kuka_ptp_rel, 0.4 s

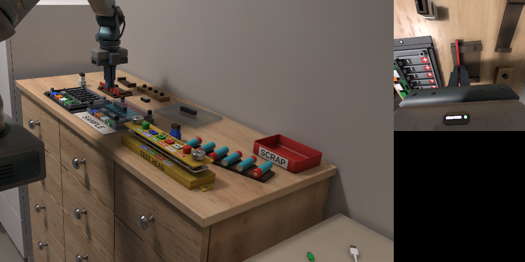R joints -23 51 11 79 -11 51 -49, 591 304 930, 0 0 -100, 100 -7 0, 4. Torso joints 585. Base. Camera -175 -922 1336, 65 67 -36, 74 -67 7

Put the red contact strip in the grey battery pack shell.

PTP_REL {A1 0.23, A2 -2.55, A3 0.36, A4 1.24, A5 0.27, A6 1.30, A7 0.03}
GRIP(0.0)
